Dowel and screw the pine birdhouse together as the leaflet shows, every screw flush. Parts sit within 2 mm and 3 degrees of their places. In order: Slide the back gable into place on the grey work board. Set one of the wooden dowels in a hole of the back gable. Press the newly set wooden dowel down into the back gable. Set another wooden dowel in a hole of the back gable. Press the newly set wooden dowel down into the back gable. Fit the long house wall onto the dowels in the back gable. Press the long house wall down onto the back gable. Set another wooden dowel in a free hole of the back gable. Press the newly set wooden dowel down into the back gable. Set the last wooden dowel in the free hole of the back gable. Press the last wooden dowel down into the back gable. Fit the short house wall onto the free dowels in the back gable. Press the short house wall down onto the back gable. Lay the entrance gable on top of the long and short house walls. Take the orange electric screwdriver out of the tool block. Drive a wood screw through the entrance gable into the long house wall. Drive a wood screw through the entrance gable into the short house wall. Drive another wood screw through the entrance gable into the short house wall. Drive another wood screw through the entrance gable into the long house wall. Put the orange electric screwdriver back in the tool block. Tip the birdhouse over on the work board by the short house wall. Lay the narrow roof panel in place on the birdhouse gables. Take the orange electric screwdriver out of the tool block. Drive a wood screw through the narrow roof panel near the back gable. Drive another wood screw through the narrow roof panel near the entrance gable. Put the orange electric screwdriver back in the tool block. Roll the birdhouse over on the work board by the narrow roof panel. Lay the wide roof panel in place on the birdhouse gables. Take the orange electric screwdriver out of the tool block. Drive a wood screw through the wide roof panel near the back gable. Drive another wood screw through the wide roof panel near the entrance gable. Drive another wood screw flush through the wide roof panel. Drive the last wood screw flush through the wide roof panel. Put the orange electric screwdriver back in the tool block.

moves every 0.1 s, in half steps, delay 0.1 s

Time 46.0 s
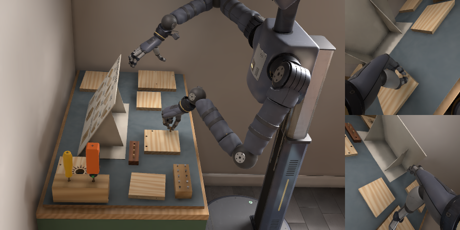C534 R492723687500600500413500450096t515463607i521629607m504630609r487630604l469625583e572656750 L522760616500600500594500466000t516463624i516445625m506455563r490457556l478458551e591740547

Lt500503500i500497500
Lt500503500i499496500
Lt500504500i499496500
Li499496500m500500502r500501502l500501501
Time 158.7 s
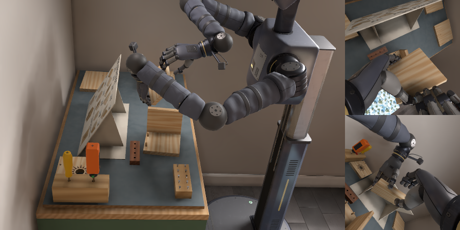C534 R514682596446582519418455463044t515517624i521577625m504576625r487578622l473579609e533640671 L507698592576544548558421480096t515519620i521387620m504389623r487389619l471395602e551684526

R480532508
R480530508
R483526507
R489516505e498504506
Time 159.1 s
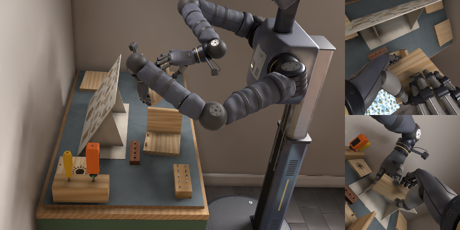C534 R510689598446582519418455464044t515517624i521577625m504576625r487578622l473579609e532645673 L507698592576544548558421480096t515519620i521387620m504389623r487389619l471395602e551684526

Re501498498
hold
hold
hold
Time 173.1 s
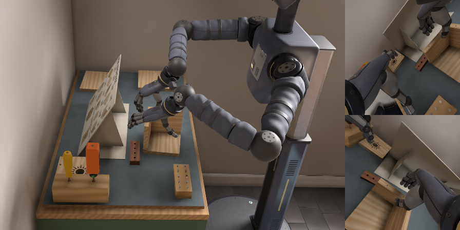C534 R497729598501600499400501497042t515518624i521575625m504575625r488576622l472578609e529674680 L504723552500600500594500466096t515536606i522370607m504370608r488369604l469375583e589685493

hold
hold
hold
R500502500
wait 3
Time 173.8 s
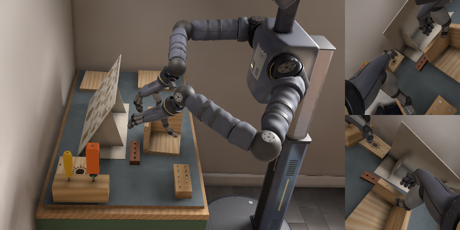C534 R497730598501600499400501497042t515518624i521575625m504575625r488576622l472578609e529674680 L504723552500600500594500466096t515536606i522370607m504370608r488369604l469375583e589685493

Rt504502501i501504501m500501501
Rt527515499i502519499m500511502r499505501l500501500
Rt548537487i503543492m500540501r499516501l497509499
Rt549557469i505559475m501560490r496549491l492525492
Rt524566456i504545477m501562477r496554484l490536484
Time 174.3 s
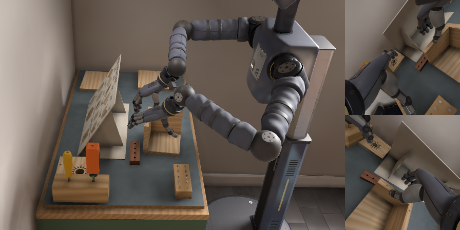C534 R497730598501600499400501497048t552539620i523604623m503600629r487586623l471583609e529674680 L504723552500600500594500466096t515536606i522370607m504370608r488369604l469375583e589685493

Rt496554460m501540477r497544481l491533481
Rt485531477i501509491m500518485l495520485
Rt491510493i499501500m500504496
Rt497495505i494479517m499478515r500493505l500500499
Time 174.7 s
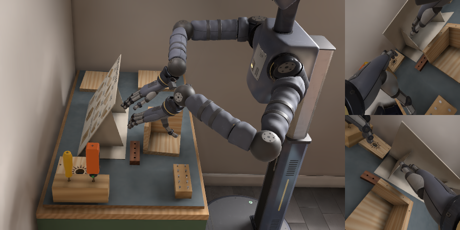C534 R497729598501600499400501497030t560601576i526641600m504651605r483638604l461619590e529674680 L504723552500600500594500466096t515536606i522370607m504370608r488369604l469375583e589685493

Rt493479512i490445528m499428518r502454517l502479511
Rt482465512i492420523m501399485r505413496l510440507
Rt470456502i497430508m503418456r506414459l515424480
Rt471463494i501456497m503461453r505447450l513443460
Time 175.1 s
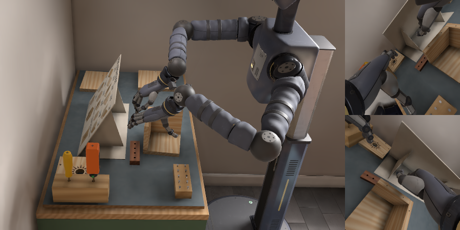C534 R497730598501600499400501497000t548577589i516578629m504563612r486571615l468578604e529674680 L504723552500600500594500466096t515536606i522370607m504370608r488369604l469375583e589685493

Rt480475495i501482496m501492476l508477462
Rt489488497m500499492l504497484
Rt494497496r500500494l501500494
R502498497499494504500t497500497l501501497
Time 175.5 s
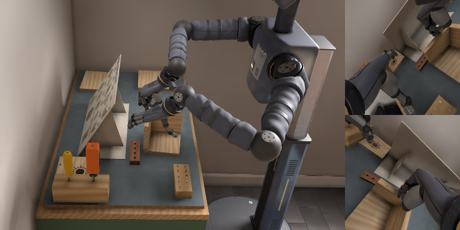C534 R497730598501600499400501497000t523544584i517548624m506544575r490539570l477538563e529674680 L504723552500600500594500466096t515536606i522370607m504370608r488369604l469375583e589685493

R503496490497486510500
R503494482497476518500
R506492475494466525500t499501498i500502501
R507492470492462529500
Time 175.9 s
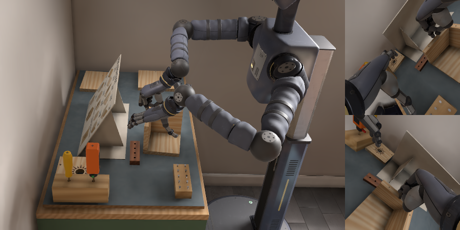C534 R497728594488599496403488480000t522543582i518546624m506544574r490540566l478539560e529674682 L504723552500600500594500466096t515536606i522370607m504370608r488369604l469375583e589685493

R507494470493462530500e501502516
R505504476495470524500e501504516
R502524487496484512500e502514504
R501530496498494503500
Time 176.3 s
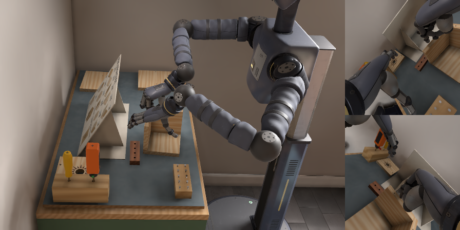C534 R497729589474596488412472461000t521544581i518548625m506544574r490540566l478539560e529675684 L504723552500600500594500466096t515536606i522370607m504370608r488369604l469375583e589685493

R500514500499498502500
R502504501
hold
hold
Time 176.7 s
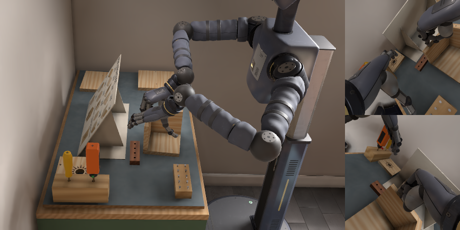C534 R497732589473596487413470460000t521544581i518548625m506544574r490540566l478539560e530677685 L504723552500600500594500466096t515536606i522370607m504370608r488369604l469375583e589685493

R500502500
R500508500
R500512500
R500512500
R500514500
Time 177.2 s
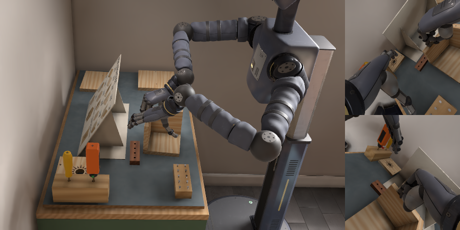C534 R497733589473595487413470460000t521544581i518548625m506544574r490540566l478539560e530678685 L504723552500600500594500466096t515536606i522370607m504370608r488369604l469375583e589685493

R500520500
R500526500i499500500
R499532502
R499536502
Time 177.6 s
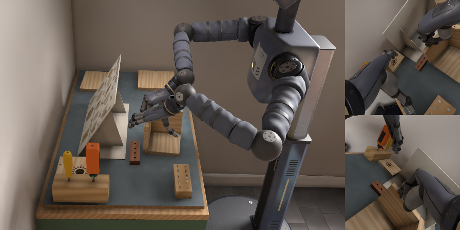C534 R498733588472595486414469460000t521544581i517548625m506544574r490540566l478539560e530679685 L505722552500600500594500466096t515536606i522370607m504370608r488369604l469375583e589685493

R499542502
R498546503
R496548502
R496550502
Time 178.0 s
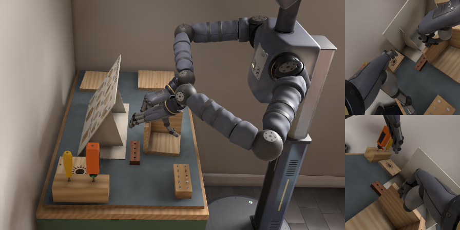C534 R498734588471594485414467460000t521544581i517549625m506544574r490540566l478539560e530681685 L505722553500600500594500466096t515536606i522370607m504370608r488369604l469375583e589685493

hold
R496552502
R496554502
Ri500498499
hold
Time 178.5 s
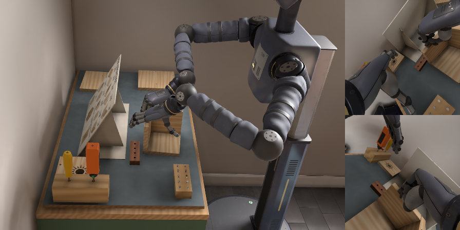C534 R498734588470594485415466460000t521544581i517549625m506544574r490540566l478539560e530681685 L506722553500600500594500466096t515536606i522370607m504370608r488369604l469375583e589685493

R494556501i500497499
R494556501
Ri501494498
Ri500497499
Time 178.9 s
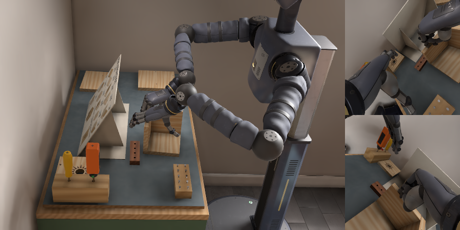C534 R498734588470594485415466461000t521544581i517549625m506544574r490540566l478539560e530681685 L506722553499600500594500466096t515536606i522370607m504370608r488369604l469375583e589685493

Ri500497499
Ri500497499
hold
R496546502
R496530502
R496510502506500492500
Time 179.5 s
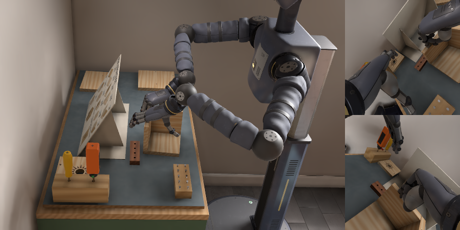C534 R498734588470594485414467460000t521544581i517549625m506544574r490540566l478539560e530681685 L505722553500600500594500466096t515536606i522370607m504370608r488369604l469375583e589685493

R497488500
R499470502e496472499
R502458501i500499500
R502468501i500501500
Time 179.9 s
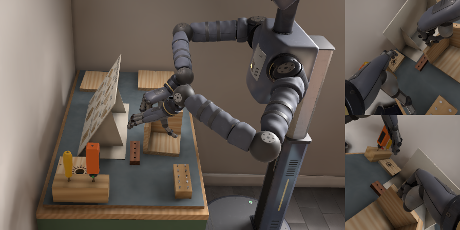C534 R497731588474596487413471460000t521544581i517546624m506544574r490540566l478539560e530678685 L504723552500600500594500466096t515536606i522370607m504370608r488369604l469375583e589686493

R500486500501500498500
hold
hold
hold
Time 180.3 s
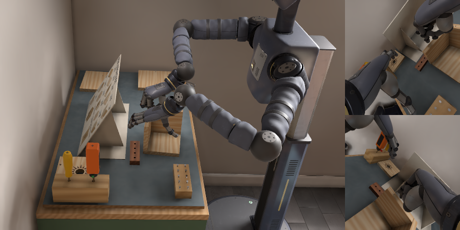C534 R498727588474596488413471460000t521544581i518545624m506544574r490540566l478539560e529675685 L504722552500600500594500466096t515536606i522370607m504370608r488369604l469375583e589685493

Lt500500501i499501502
Lt500495506i499506507m500504504r500502502
Lt502488511i500515513m500511510r500507507l500503504
Lt502481514i500520514m500517514r500516513l500507508
